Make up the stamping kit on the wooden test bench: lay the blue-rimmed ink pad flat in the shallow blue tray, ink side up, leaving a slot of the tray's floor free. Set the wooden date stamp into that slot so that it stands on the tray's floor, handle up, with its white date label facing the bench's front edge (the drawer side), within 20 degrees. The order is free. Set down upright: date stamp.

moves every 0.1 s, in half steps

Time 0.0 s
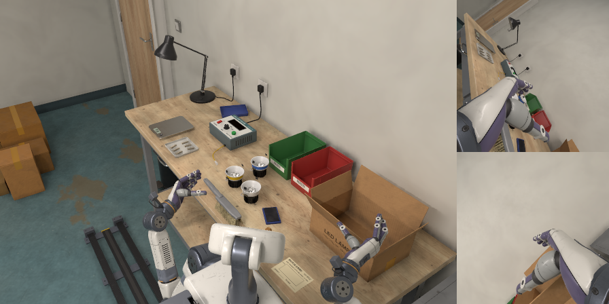C534 R592714468503482598595470491096t515488623i521606624m504606625r487607622l472604602e606780371 L465733544595483524526506403096t515512623i521394624m504394625r487393622l472396602e444813466

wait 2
Li501500500r500511501l500502501
Li502500500m501500500r500542494l502524507
Lm502500500r502564467l506554496
Li502500500r503553448l507562468
Lr502525453l504540454
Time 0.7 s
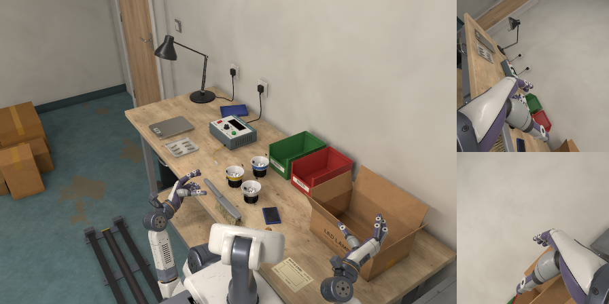C534 R592714468503483598595470491096t515488623i521606624m504606625r487607622l472604602e606780371 L465733544595483524525506403096t515512623i523395624m506394625r489456593l477448599e444813466

Lr501504475
Ll500500485
Lr500500498l501500497
Rm500498500 Lr500500498l501500496
Ri498500500m500481499r500489501l500498501 Ll500499497
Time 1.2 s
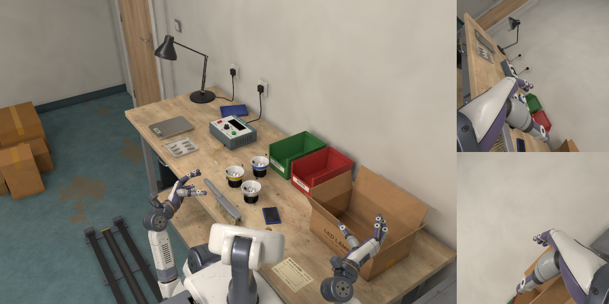C534 R592714468503483598595470491096t515488623i521606624m504606625r487607622l472604602e606780371 L465733544595483524525506403096t515512623i524395624m506394625r490460567l479461562e444813466

Ri496500500m500456485r500458494l502476507 Ll501500498
Ri495500500m502444462r502436467l506446496 Ll500500499
Rm502457456r503447447l507438468
Ri498500500m502481467r502475452l504460454
Rm501495486
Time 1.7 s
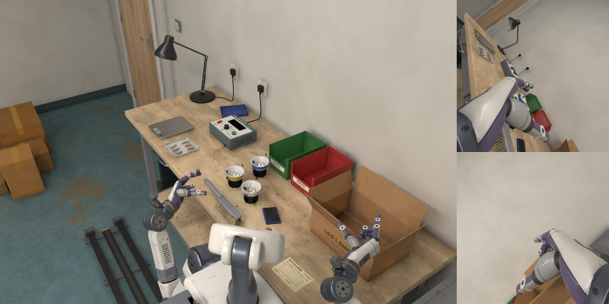C534 R592714468503483598595470491072t515488623i516604624m506546586r490540582l478542588e606780371 L465733544595483524525506403096t515512623i524395624m506394625r490460566l478461560e444813466

Rm500498493l500500483
Rm500500495r500500498
R500494500 L500494500
R500482500l501500498e500482500 L500482500e500482500
R500462500e500464500 L500464500e500464500
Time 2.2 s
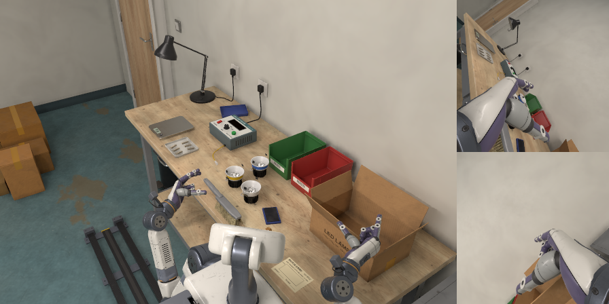C534 R592713468503483598595470491072t515488623i516605624m506544574r490540567l478538561e606779371 L465732544595483524525506403096t515512623i524395624m506394625r490460566l478461560e444812467

R500446500e501448502 L500448500e498450501
R499440498e502446506 L500440500e494446507
R500444500e501448504 L500444500e493448505
R500450500e501452502 L500450500e498452501
R500462500e498458494 L500462500e506458493
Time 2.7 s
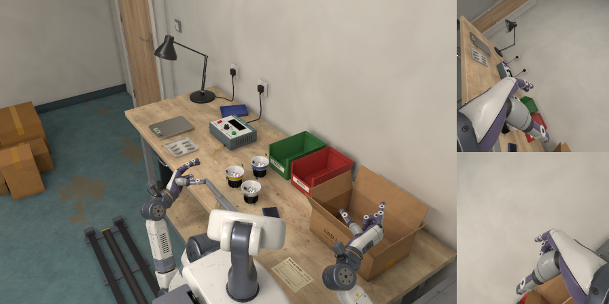C534 R592699468503483598595470491072t515488623i516605624m506544574r490540566l479539560e606767372 L465719544596483524525506403096t515512623i524395624m506394625r490460566l478461560e443800467

R500476500e496470491 L500476500e512468491
R500492500
L500500500
hold
hold
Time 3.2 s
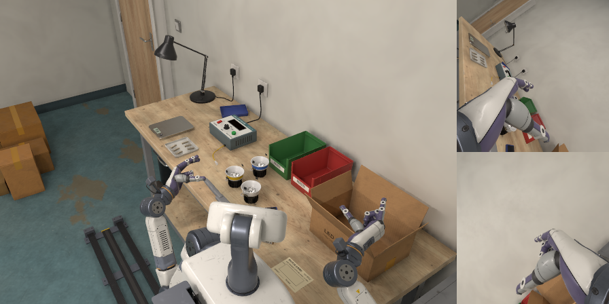C534 R592697468503483598595470491072t515488623i516605624m506544574r490540566l479539560e606763371 L465716544595483524525506403096t515512623i524395624m506394625r490460566l478461560e445796466

hold
B500498500
B500489500
B500475501
B500460501
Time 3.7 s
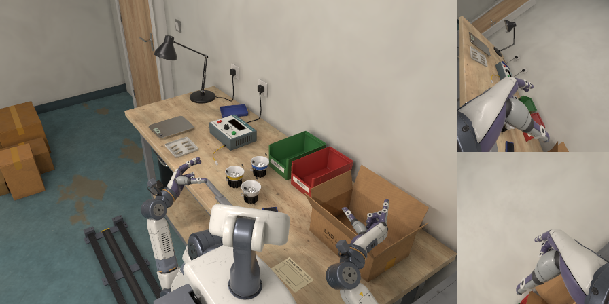C534 R593697466503483598595470492072t515488623i516605624m506544574r490540566l479539560e608763367 L467717542595483524526505403096t515512623i524395624m506394625r490460566l478461560e447796463

B500447501
B500440501
B500439502
B500445502
B500454501
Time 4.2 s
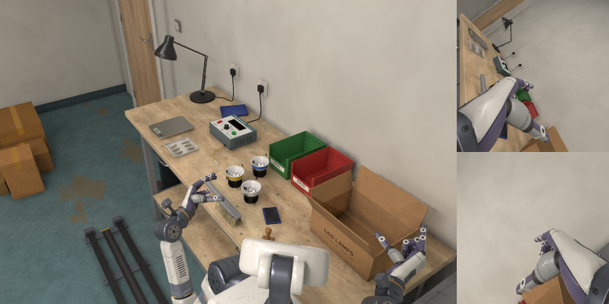C534 R610697438503482598595470492072t515488623i516605624m506544574r490540566l479539560e623763343 L484716513595483525526506404096t515512623i524395624m506394625r490460566l478461560e461796438

B500468500
B500483500
hold
hold
hold
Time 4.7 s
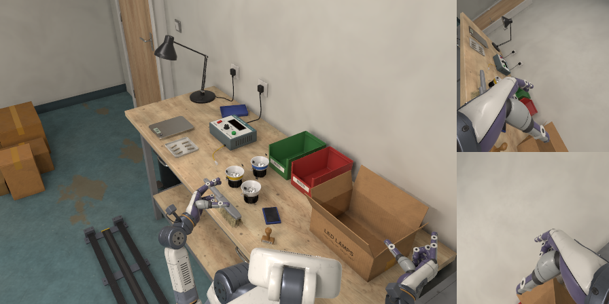C534 R613697434503483598595470492072t515488623i516605624m506544574r490540566l479539560e628763336 L486716509595483525526506404096t515512623i524395624m506394625r490460566l478461560e466796430

hold
hold
hold
hold
hold
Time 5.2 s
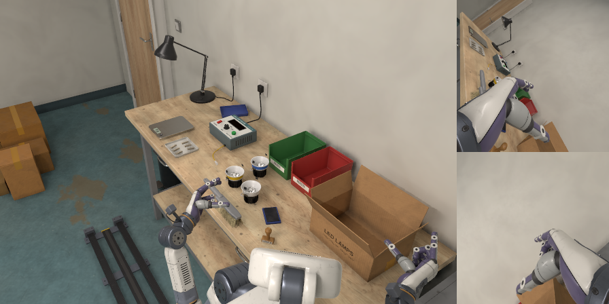C534 R613697433503483598595470492072t515488623i516605624m506544574r490540566l479539560e628763336 L486716508595483525526506404096t515512623i524395624m506394625r490460566l478461560e466796431

hold
hold
L511512502498500511500t500492501i500511501m500508500
L524526508496500523500t500488501i500514501m500512500
L534538510495500532500t500488501m500512500
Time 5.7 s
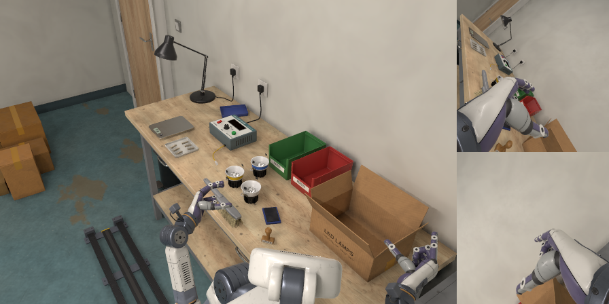C534 R613697433503483598595470492072t515488623i516605624m506544574r490540566l479539560e628763336 L489718509596489525526507404088t515505624i524404626m506401625r490460566l478461560e464795430

L539542511494500534500t500495500m500505500
L543546511493500537500t500498500
L548548513493500542500t500494500i500503500m500503500r500499499l501500499
L548550513493502542500t500498500i499500500r500499500l501500500
L548550513493502542500t500495500i500502500r500500499l501500499
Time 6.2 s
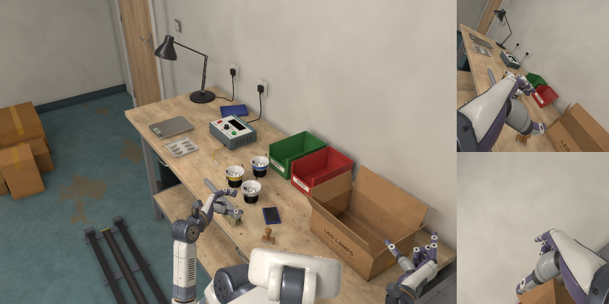C534 R613697433503483598595470492072t515488623i516605624m506544574r490540566l479539560e628763336 L500732512594524524522509403073t515497624i523410625m506408625r490459566l479461559e458792429

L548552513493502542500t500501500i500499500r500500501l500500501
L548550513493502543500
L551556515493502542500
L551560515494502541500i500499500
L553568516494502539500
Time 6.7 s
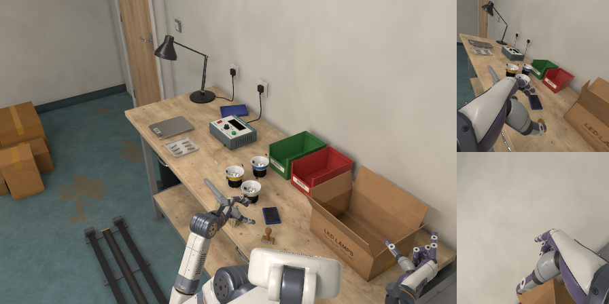C534 R613697433503483598595470492072t515488623i516605624m506544574r490540566l479539560e628763336 L511746515581555520517511402073t515497624i524409625m506409625r490460566l479461560e450787433

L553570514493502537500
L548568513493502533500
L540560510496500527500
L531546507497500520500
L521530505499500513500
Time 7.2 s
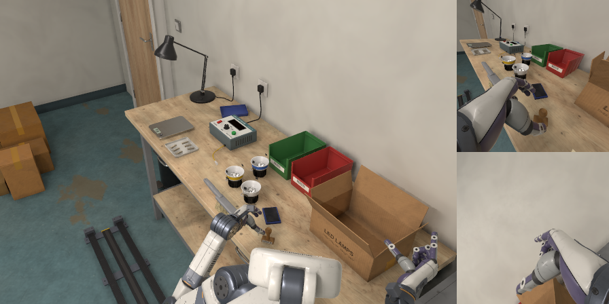C534 R613697433503483598595470492072t515488623i516605624m506544574r490540566l479539560e628763336 L521761518566573517514510401074t515497624i524409625m506409625r490460566l479461560e449784439

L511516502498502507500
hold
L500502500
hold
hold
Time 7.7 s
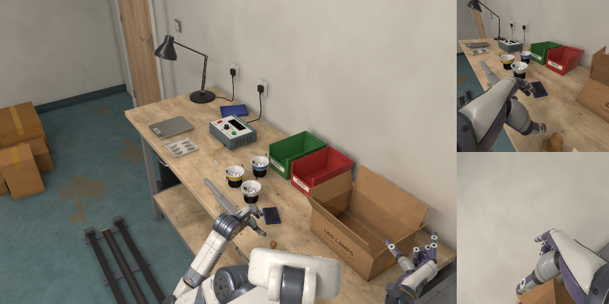C534 R613697433503483598595470492072t515488623i516605624m506544574r490540566l479539560e628763336 L522763518565574516513510401074t515497624i524409625m506409625r490460566l479461560e449784440

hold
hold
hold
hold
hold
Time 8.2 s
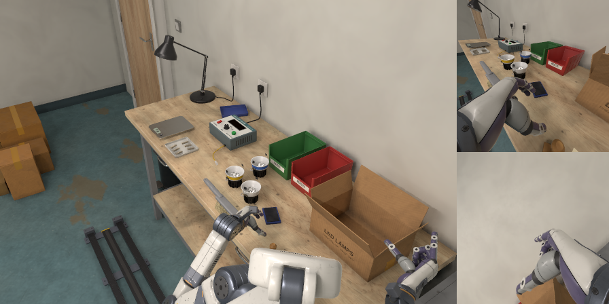C534 R613697433503483598595470492072t515488623i516605624m506544574r490540566l479539560e628763336 L522763518565574516513510401074t515497624i524409625m506409625r490460566l479461560e449784440

hold
hold
hold
hold
L499496487501508502500
L501492474501518504500
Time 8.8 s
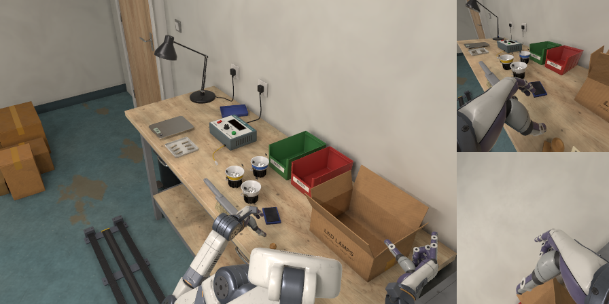C534 R614697433503483598595470492072t515488623i516605624m506544574r490540566l479539560e628763336 L522762516565575514510511401074t515497624i524409625m506409625r490460566l479461560e448784440

L500490461502526506500
L501490459502528506500
L504494455502530506500
L507496458502530506500
L509502462502528506500
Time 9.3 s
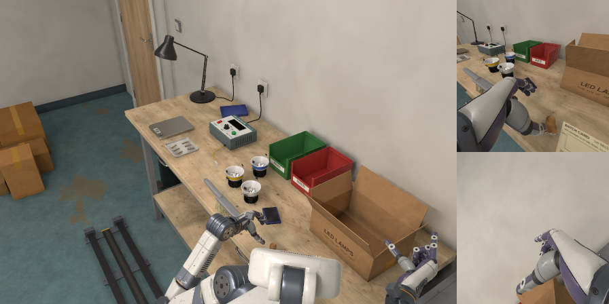C534 R613697433503482598595470492072t515488623i516605624m506544574r490540566l479539560e628763336 L522761506563578501486513402074t515497624i524409625m506409625r490460566l479461560e443781436

L511506468501524504500
L511510474501518504500
L511508483501514502500
L507506491
hold
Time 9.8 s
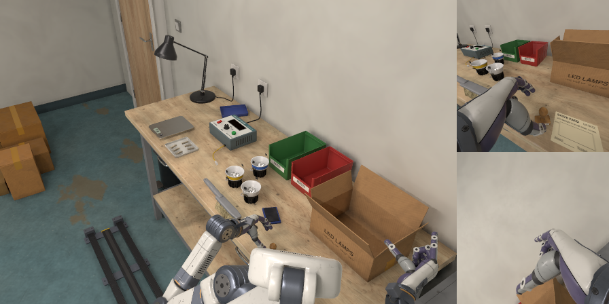C534 R613697433503483598595470492072t515488623i516605624m506544574r490540566l479539560e628763336 L525763501561579494474513404074t515497624i524409625m506409625r490460566l479461560e442780435

hold
hold
L506510500t500494500i500506500m500506500
L514522499t500488500i500512500m500512500
L520532496t500488500i500512500m500512500
L520534496t500499500i500501500m500501500
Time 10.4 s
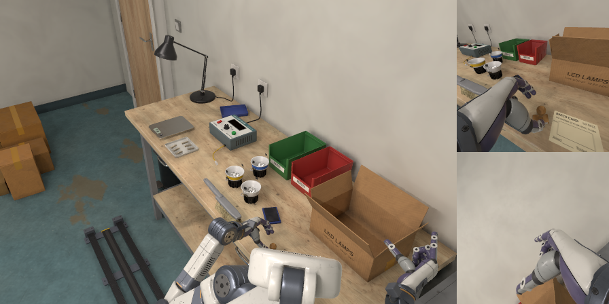C534 R613697433503483598595470492072t515488623i516605624m506544574r490540566l479539560e628763336 L527766501561579494474513404054t515488624i524419625m506419625r490460566l479461560e443781433

L521532498t500495500i500502500m500502500r500500498l500500498
L519528499t500497500i500504500m500504500r500500499l500500499
L516522498t500496500i500505500m500505500
L510516498t500499500i500501500m500501500r500500501
L506510498t500494499i500503499m500503499r500500499l501500499
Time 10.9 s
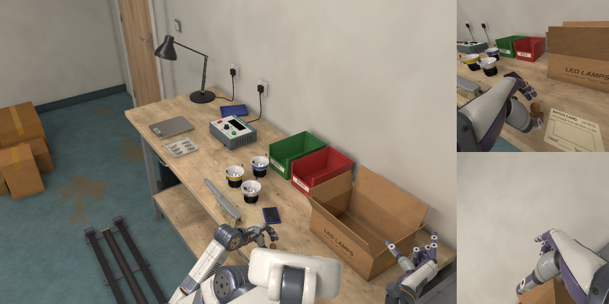C534 R613697433503483598595470492072t515488623i516605624m506544574r490540566l479539560e628763336 L531772500561579494474513404047t515484624i524423626m506423625r490460566l478461559e445783431

Lt500498500i500502500m500502500r500500501l501500500
Lt500494499i500504499m500504499r500500498l500500499
Lt500502500i500499500m501499500r500500501l500500501
Li500499500
Lt500497501i500503501m500504501
Lt500496500m500504500
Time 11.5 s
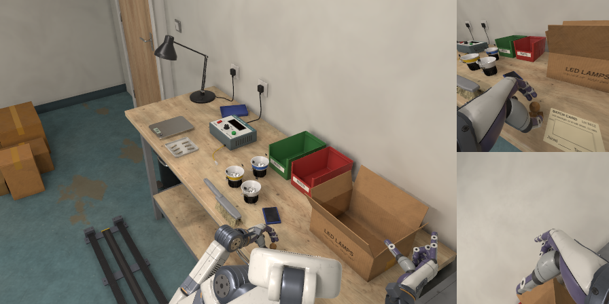C534 R613697433503483598595470492072t515488623i516605624m506544574r490540566l479539560e628763336 L531773500561579494474513404040t515480624i524426625m506426625r490460566l479461559e445784431

Lm500505500
Lt500495500i500506500m500505500
Li500506499
Li500506499m500505500
Lt500496500i500506500m500505500
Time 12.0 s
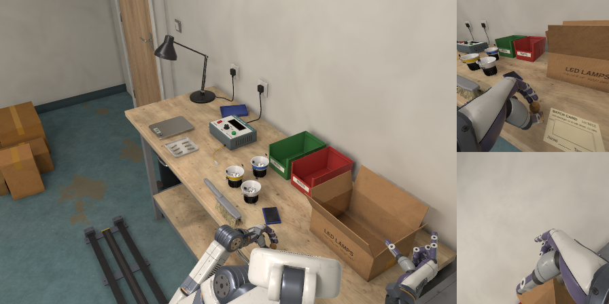C534 R613697433503483598595470492072t515488623i516605624m506544574r490540566l479539560e628763336 L531773500561579494474513404027t515474624i524434625m506432625r490460566l479461560e445784431

Lt500496500i500504500m500505500
Lt500496500i500504500m500505500
Lt500501500i500503500m500501500
Lt500495499i500502500m500502499r500500499
Lt500492498i499502499m500503498r500500497l500500497
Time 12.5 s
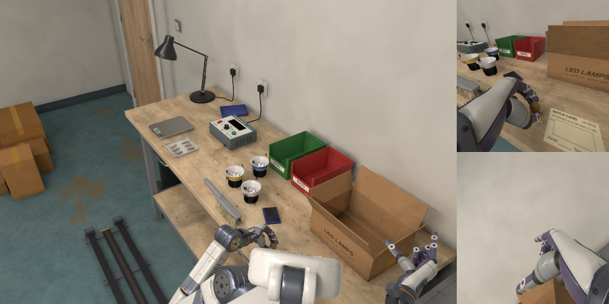C534 R613697433503483598595470492072t515488623i516605624m506544574r490540566l479539560e628763336 L531773500561579494474513404021t515473625i524438626m506436626r490460566l479461559e445783431

Ll501500497
Lt500492498i499503499m500504499r500500497
Li500504499r500500497l501499498
Ll500500498
Lr500500497l500500498
L501498502r500499498l500500498
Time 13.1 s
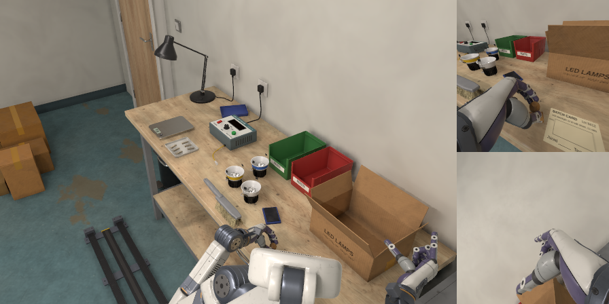C534 R613697433503483598595470492072t515488623i516605624m506544574r490540566l479539560e628763336 L531773500561579494474513404020t515472624i524438625m507436626r490460561l479461555e445784431

L501486502
L503472503
L507458506r499499499l500499499
L512450515
L522446528
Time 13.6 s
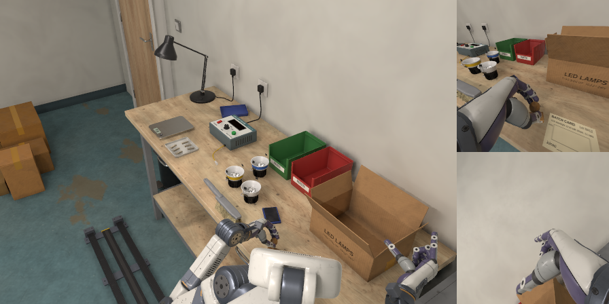C534 R613697433503482598595470492072t515488623i516605624m506544574r490540566l479539560e628763336 L532766501561579494474513404020t515472624i524438625m507436626r490459559l478459553e445782438

L533444541
L543438556
L547436565
L544434569
L538438565
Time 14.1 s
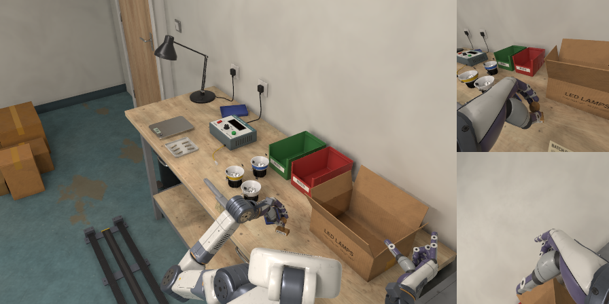C534 R613697433503483598595470492072t515488623i516605624m506544574r490540566l479539560e628763336 L541753513561579494474513404020t515472624i524438625m507436626r490458559l478459553e450772463

L529446551
L522458539
L512476521502500499500
L506490509t502493499m499505498r500499499
hold
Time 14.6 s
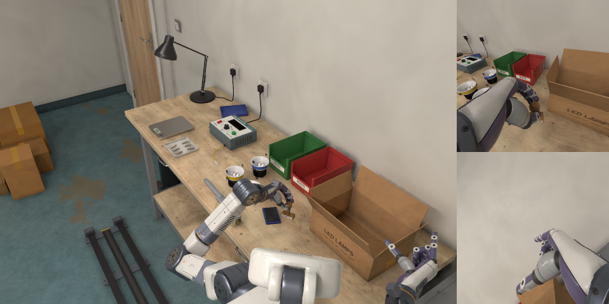C534 R613697433503483598595470492072t515488623i516605624m506544574r490540566l479539560e628763336 L546743523561579494473513404020t515472624i524438625m507436626r490458559l478459553e453763474

hold
hold
B500503500
B500509500
Lt499493498 B500516500
